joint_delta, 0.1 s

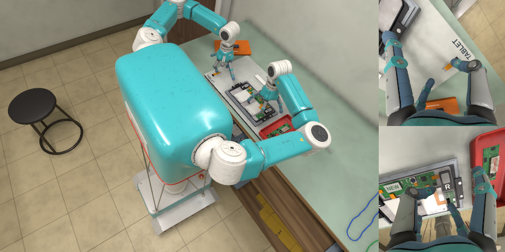R joints 77 27 -64 92 -103 100 43, 450 -63 68, 1 -6 -100, -83 -56 2, 39, tips 0 -26 123, 75 0 122, 0 26 124, -75 0 122. L joints 71 62 -67 118 -94 88 -107, 407 227 67, 1 0 -100, -100 -5 -1, 49, tips 0 31 124, 93 0 112, 0 -31 123, -96 0 109. Torso joints 399. Base. Camera -171 -426 889, 27 44 -85, 88 -48 3

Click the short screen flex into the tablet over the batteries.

R499501500501499498499485t500517492i501500500m500475488r500500500 L475539501523494486482501t500500500i503500497m500499500r500500500 B500500500
